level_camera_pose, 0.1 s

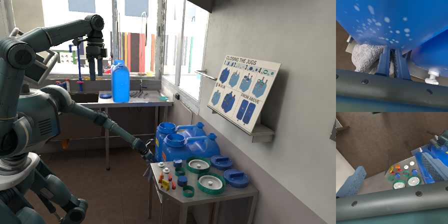R -296 166 934, 0 100 0, -5 0 100, 110. L -43 835 1373, 60 75 28, 42 1 -91, 9. Base. Camera 1482, 2 32 95, 100 -6 0
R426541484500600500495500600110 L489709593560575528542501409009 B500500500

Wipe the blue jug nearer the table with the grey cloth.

L490697594560575528542501409005
